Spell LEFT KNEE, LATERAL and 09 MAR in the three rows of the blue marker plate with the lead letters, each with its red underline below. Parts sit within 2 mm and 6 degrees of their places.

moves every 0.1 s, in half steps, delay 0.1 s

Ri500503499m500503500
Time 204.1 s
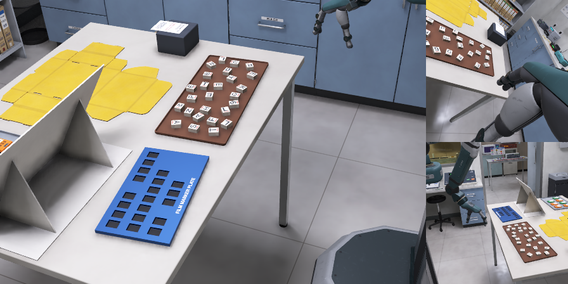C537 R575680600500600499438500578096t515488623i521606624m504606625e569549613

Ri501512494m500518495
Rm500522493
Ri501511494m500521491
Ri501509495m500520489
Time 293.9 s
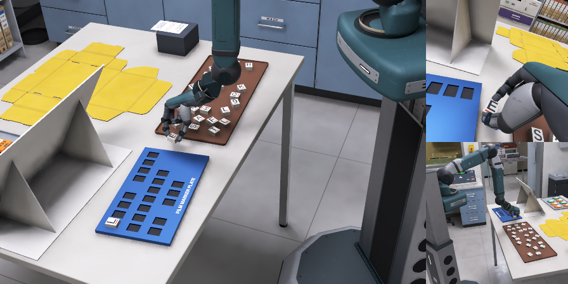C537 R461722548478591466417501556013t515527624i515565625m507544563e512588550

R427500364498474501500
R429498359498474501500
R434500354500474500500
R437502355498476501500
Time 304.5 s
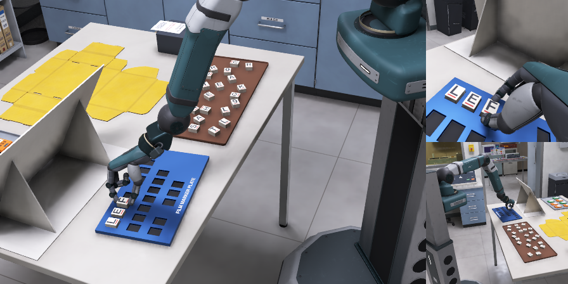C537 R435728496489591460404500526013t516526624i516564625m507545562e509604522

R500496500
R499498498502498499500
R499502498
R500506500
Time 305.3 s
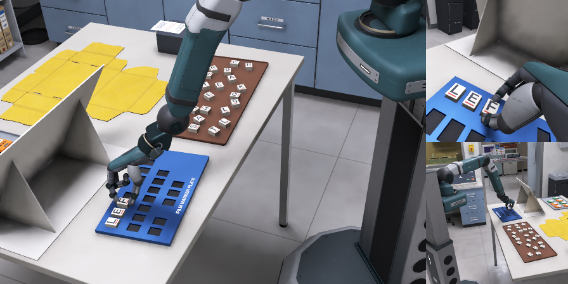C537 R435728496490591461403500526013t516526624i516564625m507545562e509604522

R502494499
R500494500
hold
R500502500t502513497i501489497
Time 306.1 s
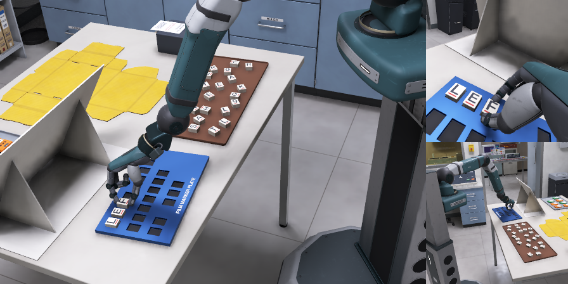C537 R435728496490591461403500526013t516526624i515564625m507545562e509604522

hold
hold
R500502500
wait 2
Rt500506499i501494499
Rt499500500i500499500
Rt500498500i500502500
Rt500496500i500504500
Rt500496500i500505500
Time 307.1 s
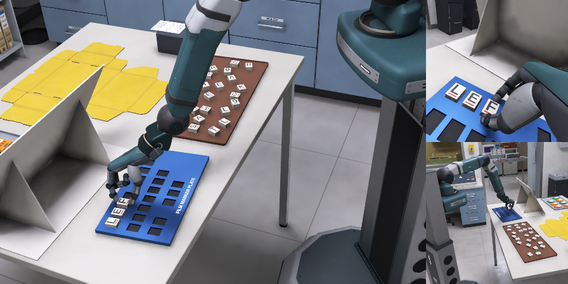C537 R435728496490591461403500526015t516525624i515565625m507545562e509604522

hold
Rt500497500
Ri500503500
Rt500498500
Rt500498500
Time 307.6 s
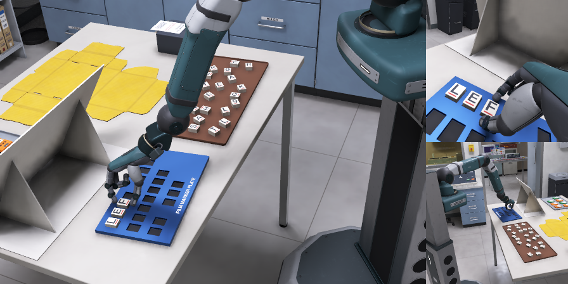C537 R435728496490591461403500526021t516521624i515569625m507545562e509604522

R502492499
R502476499
R507470515t500501500i500502500m500499503
R518480540500506500500t499502500i500501500m500499507
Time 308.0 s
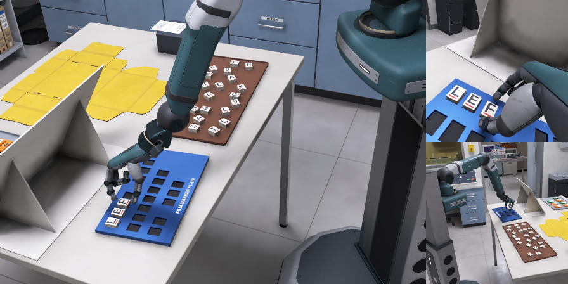C537 R435725496490591461403500526023t516519624i515571625m507545563e510602522

R535490568500510500500m500498507
R552496595502514499500m499500506
R563496610502518499500m499500505
R571498613502520499500
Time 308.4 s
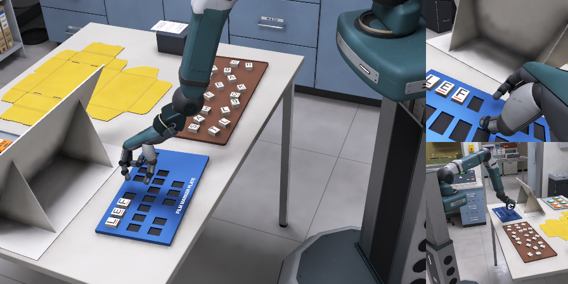C537 R444723513486592462406500534021t515521624i515572625m506543571e510595529

R574500611502520499500
R575502607502520499500m500501501
R577502601502520499500m500501501
R576500595502520499500
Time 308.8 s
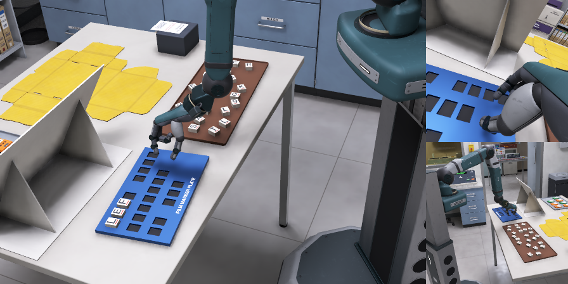C537 R460723536481592465412500548021t515521624i515572625m506543573e511589542

R575500589502520499500
R577502584501520497500
R574502576501520497500
R569504570502520499500
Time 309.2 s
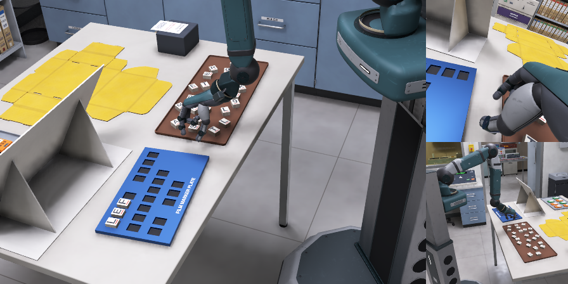C537 R477723554477592469420500561022t515521624i515572625m506544574e512588554

R559506559502516499500
R547512545502514499500
R533512529502510499500
R519508518
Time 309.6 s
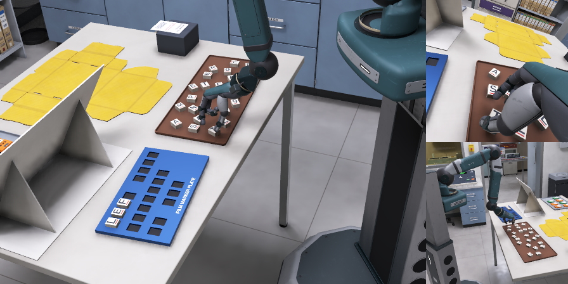C537 R488725565474592473428500569022t515521624i515572625m506544574e514589565

R509504509
R504502505500502500500
R501502502
hold
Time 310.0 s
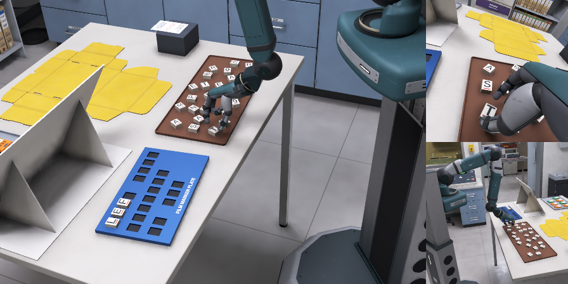C537 R490726567473593473429500571022t515521624i515572625m506544574e514591567

hold
R500516500t500510500i500491500
R499528498t500504500i500497500
R499522498t500503500i500497500
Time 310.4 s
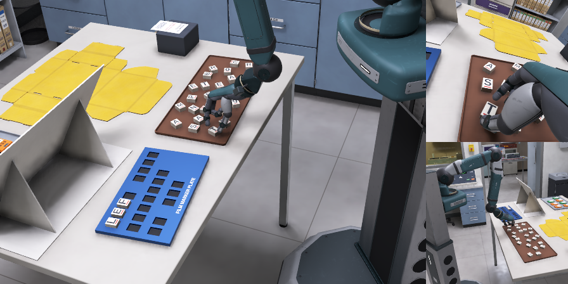C537 R490728567473593473429500571015t515526624i515568625m506544574e514593568

Ri500499500
Rt500505499i500494499m500500499
R502496499t500510498i501489498m500500497
R500476500t501513497i502487497
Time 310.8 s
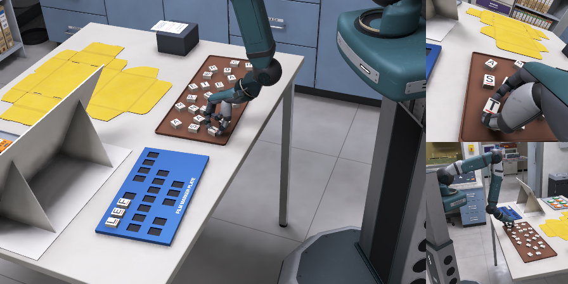C537 R490730567473593473429500570013t515527624i515566625m506544573e513595568

R497456499500500500500m500500497
R486464489500496500500t501513497i501487497m500500497
R469484475500490500500m500500497
R447494456500486500500m500500497
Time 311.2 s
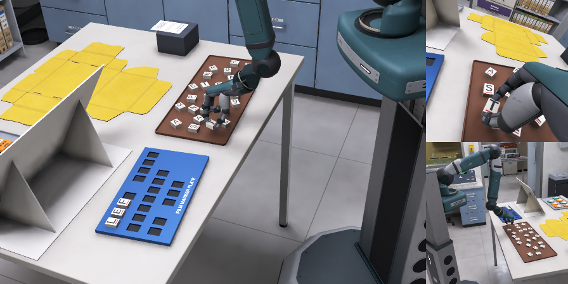C537 R488723565474593473428500569012t515527624i515565626m506544569e515589566

R432494441500482500500i502488496m500500497
R421496428500478500500
R417498419500478500500m500500497
R415500409498478501500
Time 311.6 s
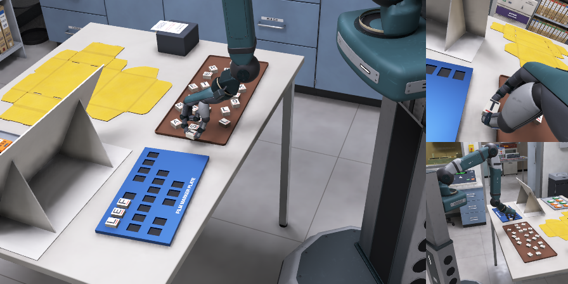C537 R473722552478593469418500558012t515527624i515565625m506544566e513587556

R414500403498478501500
R415498396500476500500m500501498
R417498390500476500500
R420500387498478501500
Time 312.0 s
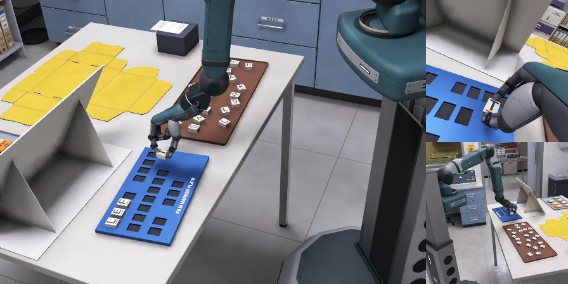C537 R454722531484593466410500543013t515527624i515565625m506545563e511589542

R426502389498480501500
R442508406498484501500
R457512425499488503500
R473512451499492503500
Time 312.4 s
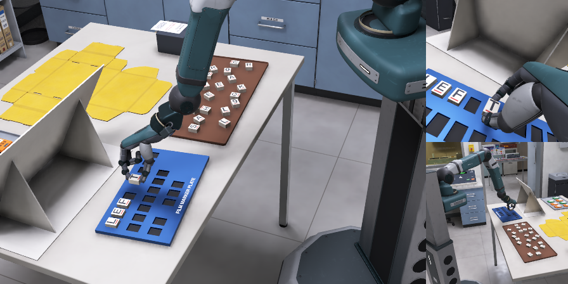C537 R441723511489592464405501531013t515527624i515565625m506545563e510595529

R486508473500496500500
R495502489
hold
hold
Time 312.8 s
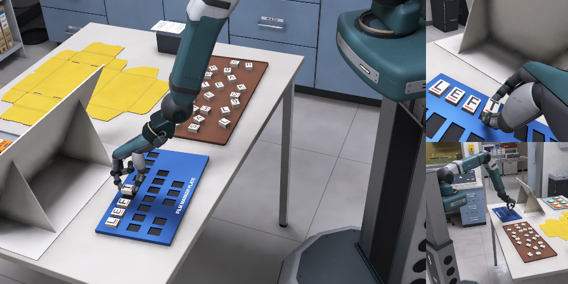C537 R437725503490592463404500527013t515527624i515565625m506545563e510599526

hold
R500508500
R502516499498500501500
R502514499
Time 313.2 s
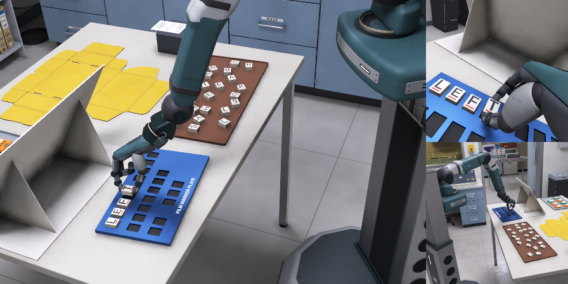C537 R437726503490592463404500527013t515527624i515565625m506545563e510599526

R499508498
R498506501500500500500
R498506501
R500504500
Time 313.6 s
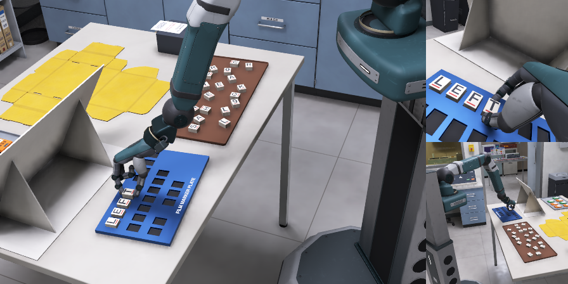C537 R437728503489592463404500528013t515527624i515565625m506545563e509602526

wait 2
Rt501507499i501494499
Rt501500500i500499500
Rt500498500i500502500
Rt500495500i500504500
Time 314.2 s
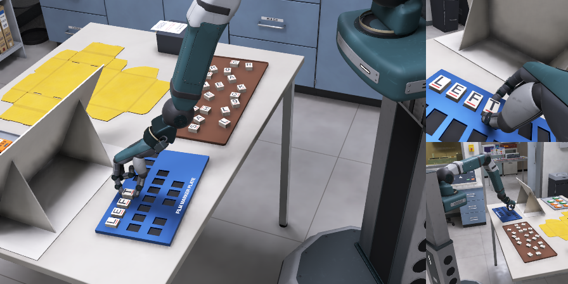C537 R437728503489592463404500528013t515527624i515566625m506545563e509602526

Rt499495500i500504500
hold
Rt499496500i500503500
hold
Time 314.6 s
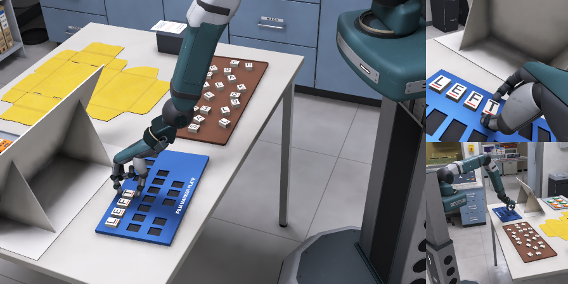C537 R437728503489592463404500528019t515523624i515570625m506545563e509602526

Rt499497500
Rt499497500
R501492502
R501476502
R508470518500502500500t500500501m500499503
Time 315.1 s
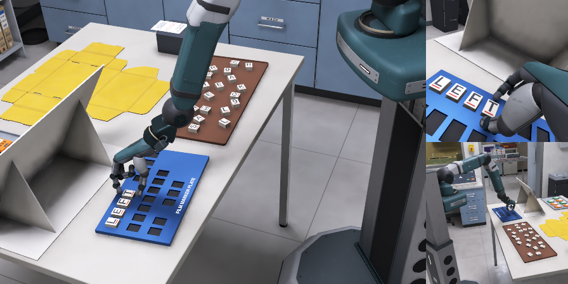C537 R437727503489592463404500528023t515520624i515572625m506545563e509601526

R521480547500508500500t500501500m500499506
R536492585500514500500m500500507
R553496617500520500500m500500506
R566498637502524499500m500500506
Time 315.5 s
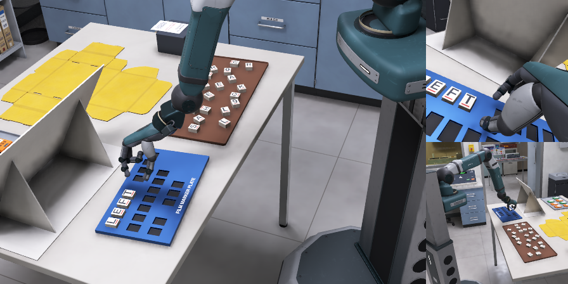C537 R443723517486592464406500535022t515521624i515572625m506544569e510595531

R575500642502526499500m500499504
R577500636502528499500m500500502
R578502629502528499500m500500501
R578500625502528499500
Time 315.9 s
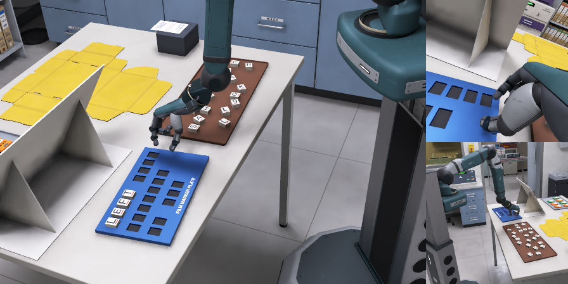C537 R457723542480592467414500551021t515521624i515572625m506543573e511589547

R578500618501528497500
R575502613501528497500
R575502609502526499500
R573502603502526499500
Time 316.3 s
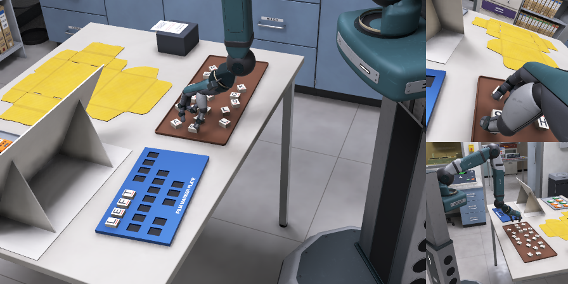C537 R475723570474593473428500569021t515521624i515572625m506543574e514587564

R571500599501528497500
R570500596501528497500
R568500592502526499500
R565502591502526499500
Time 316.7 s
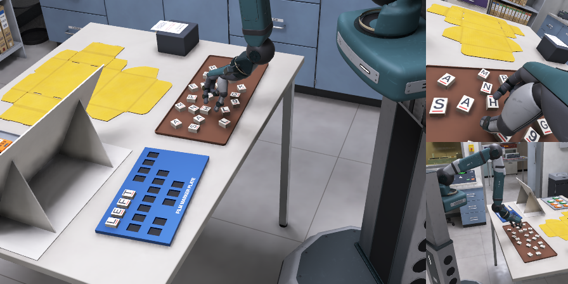C537 R490723591470593479444500583021t515521624i515572625m506543574e521587580

R564500592502526499500
R562500588501526497500
R560502585501524497500
R552506575502522499500
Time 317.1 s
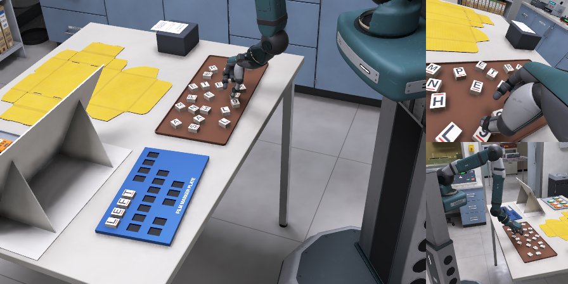C537 R503723610467593486461500592021t515521624i515572625m506543574e530587593

R541512562502518499500
R531512543502512499500
R520508524
R510504513500504500500
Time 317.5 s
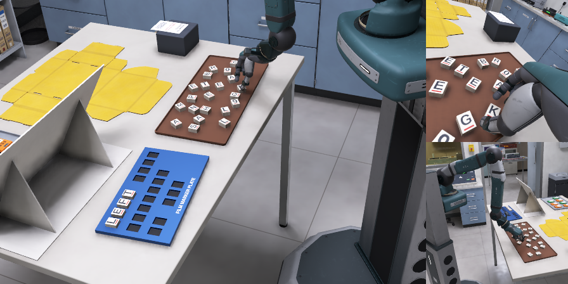C537 R511725621466594490471500596021t515521624i515572625m506543574e538589602

hold
hold
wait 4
R500498500
hold
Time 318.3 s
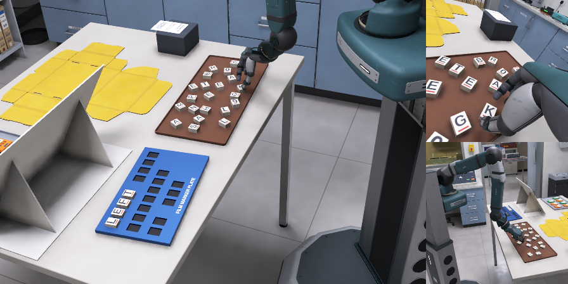C537 R512726622466594491473500596021t515521624i515572625m506543574e539590603

hold
hold
R500516500t500510500i500495500
R499530498
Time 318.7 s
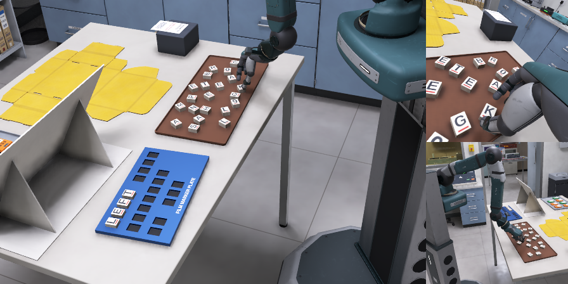C537 R512726622466594491473500596021t515522624i515572625m506543574e539589603

R499522498t500504500i500495500
R500508500t500499500i500499500
Rt500503499i500494499
R502496499t501510498i501490498m500500497
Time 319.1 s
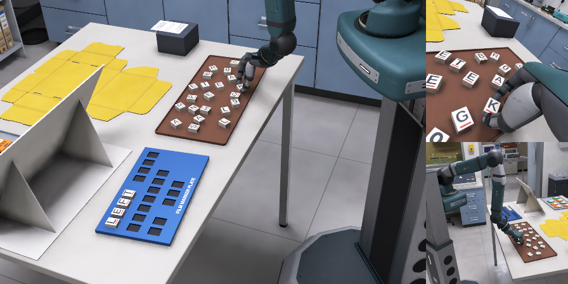C537 R512730622466594491473500596014t515527624i515568626m506543574e538594604

R502476499t501513497i501487497
R499458498499498498500m500500497
R488464483500494500500t501514496i502487496m500500497
R474482466500488500500m500500497
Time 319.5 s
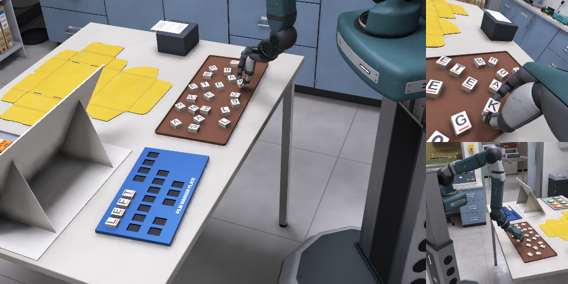C537 R511724622467594490472500596012t515528624i515566625m506543571e539589603

R457492445499482498500m500500497
R445496428500476500500t501513497m500500497
R438498416502472499500
R434498412502470499500m500500497
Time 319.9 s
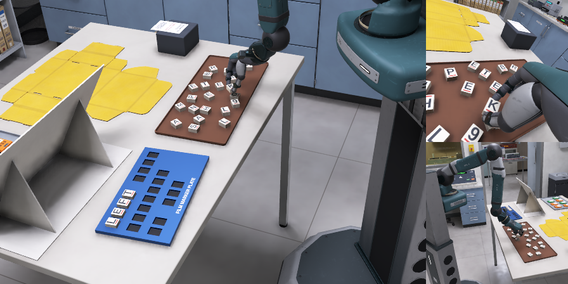C537 R502722609469594486458500591011t515529624i515566625m507544567e533586595

R432500412500470500500
R428500410499470498500
R427500406499470498500m500501498
R426498404500470500500
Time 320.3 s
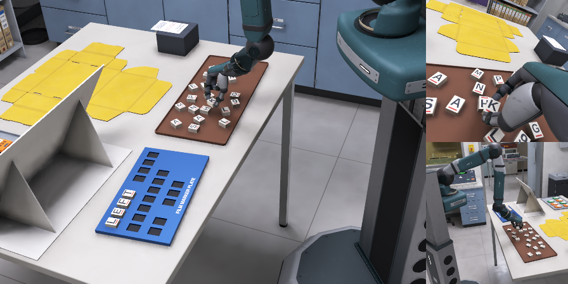C537 R488722590474595480438500579011t515529624i515566625m507544564e523586582

R424498400500470500500
R423500397500470500500
R420500391500470500500
R420500387502470499500
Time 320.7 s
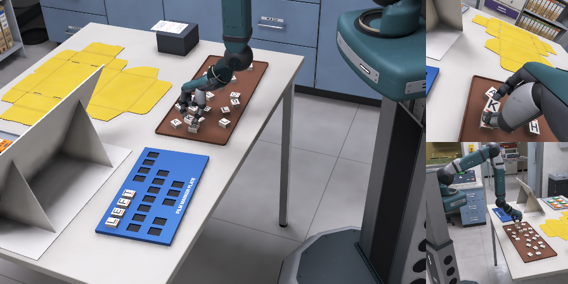C537 R471722569480595475422500563012t515529624i515566625m507545563e516586566

R420498381502468499500
R421498373500470500500
R422500371500472500500
R428502375500472500500
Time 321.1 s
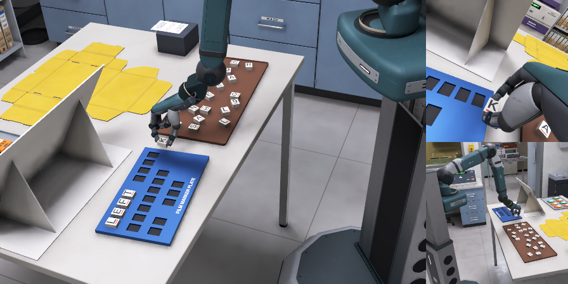C537 R454722543487595472410500543012t515529624i515566625m507545563e512588549

R442508392501478502500
R457510414501484502500
R473510444500490500500
R486506469500494500500
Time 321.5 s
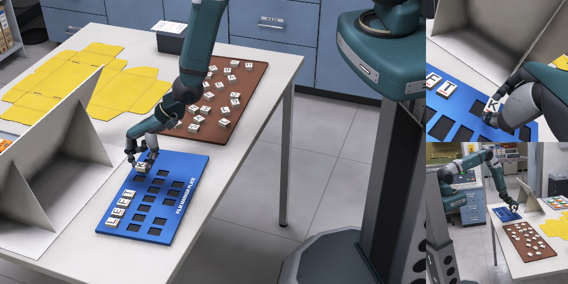C537 R444724523491595471405500530012t515529624i515566625m507545563e510593536

R496502486
hold
hold
R500500500
R500502500
